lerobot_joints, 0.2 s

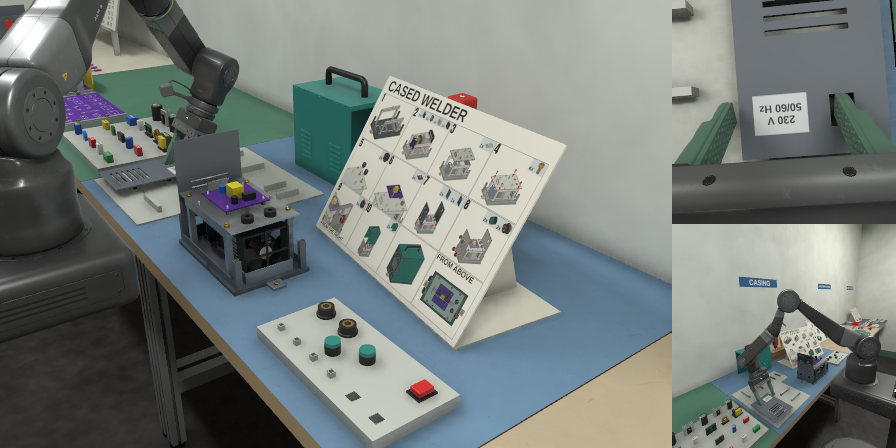R joints -43 65 69 21 71 31, 417 348 827, -50 0 -86, 0 100 0, 82. Torso joints 511. Base. Camera -54 -946 1339, 51 74 -44, 82 -57 0
{"j1.pos": -42.6, "j2.pos": 64.6, "j3.pos": 68.6, "j4.pos": 20.9, "j5.pos": 71.2, "j6.pos": 31.4, "grip.pos": 74, "t1.pos": 511.2, "forward.pos": 0.0, "left.pos": 0.0, "turn_left.pos": 0.0}

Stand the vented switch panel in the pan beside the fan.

{"j1.pos": -42.5, "j2.pos": 64.4, "j3.pos": 68.9, "j4.pos": 21.0, "j5.pos": 70.7, "j6.pos": 31.1, "grip.pos": 38, "t1.pos": 511.3, "forward.pos": 0.0, "left.pos": 0.0, "turn_left.pos": 0.0}
